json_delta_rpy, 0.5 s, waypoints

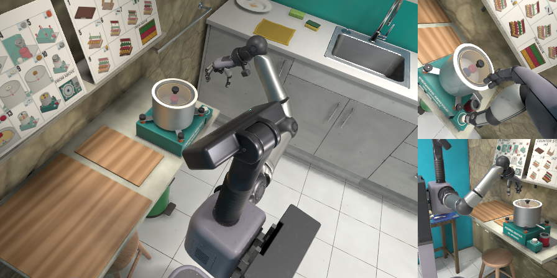R 383 -426 331, 1 -1 -100, 95 32 0, 60, tips 13 3 105, 20 75 106, 5 76 105, -8 34 56. Base. Camera -54 388 1020, 31 -60 -74, -79 -60 16

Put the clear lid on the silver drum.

{"done": true}
